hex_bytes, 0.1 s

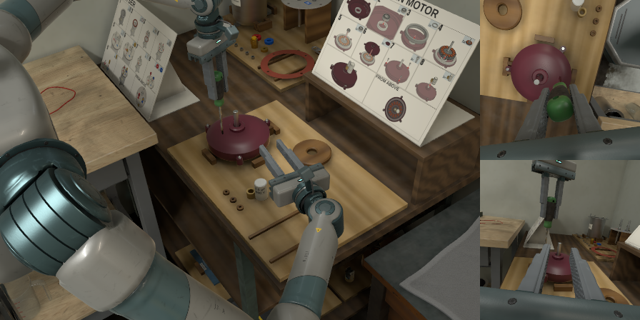R 9 854 1007, -39 0 92, 92 1 39, 34. L -121 812 1205, 1 100 -2, -63 -1 -78, 33. Base. Camera 1055, -5 66 75, 100 8 0

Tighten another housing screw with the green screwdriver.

800800800800800800BC67C27B780280B81554AFF2800800800
